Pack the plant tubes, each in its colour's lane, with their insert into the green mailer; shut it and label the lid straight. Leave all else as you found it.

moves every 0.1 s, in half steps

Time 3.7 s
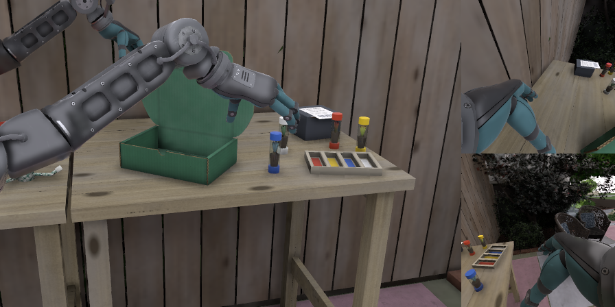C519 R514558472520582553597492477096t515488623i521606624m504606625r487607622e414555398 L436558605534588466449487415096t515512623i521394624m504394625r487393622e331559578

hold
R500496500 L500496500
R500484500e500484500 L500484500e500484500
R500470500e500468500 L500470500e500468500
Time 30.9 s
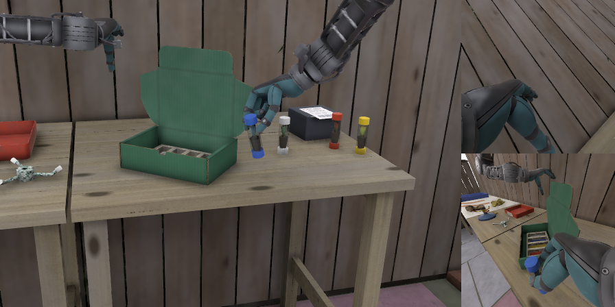C519 R512574515464584459433507574013t515526624i515564625m506544564r490542557e559478452 L423546596507571570493571430096t515512623i521394624m504394625r487393622e329516523

R432462499519482474500m500501499r500501499
R432468513523482476500
R431476523525484477500
R432484531527484477500
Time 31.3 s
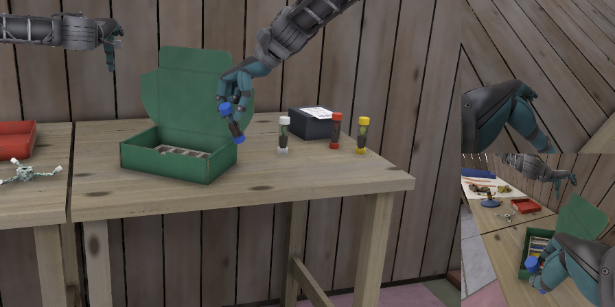C519 R499569518485594471426509566013t515526624i515564625m506545563r490543556e559474450 L423546596507571571493571430096t515512623i521394624m504394625r487393622e329516523

R434492535528484479500
R433502539528486481500
R433510539530486481500
R435520539532484481500
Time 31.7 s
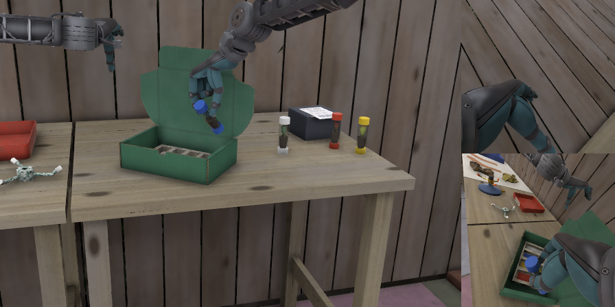C519 R485570527501600491420506559013t515526624i515564625m506545563r490543556e557484454 L423546596507571571493571430096t515512623i521394624m504394625r487393622e329516523

R437528539532484483500
R436538537532484483500e467578523
R436546533532484485500
R438552530532484487500
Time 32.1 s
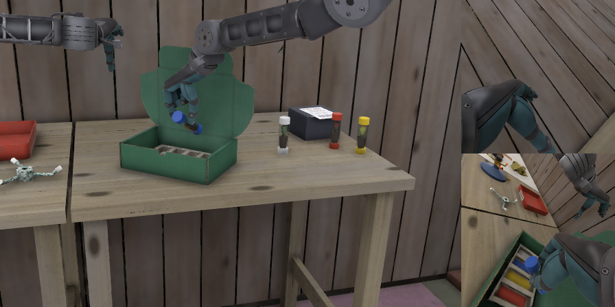C519 R472578535511598514414502550013t515526624i515564625m506545563r490543556e551500458 L423546596507571571493571430096t515512623i521394624m504394625r487393622e329516523

R443554524529484489500
R454546517523486490500
R471534511517490494500
R485520504510496497500
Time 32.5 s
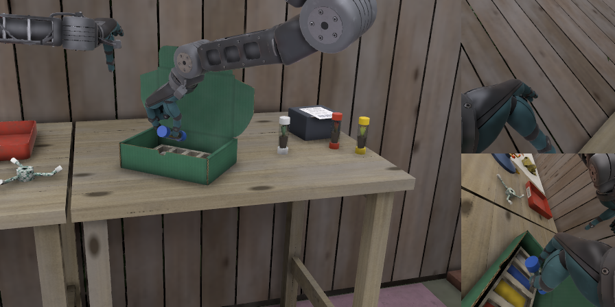C519 R464587539514594530410500543013t515526624i515564625m506545563r490543556e542511459 L423546596507571571493571430096t515512623i521394624m504394625r487393622e329516523

R494508501504498498500
hold
hold
hold
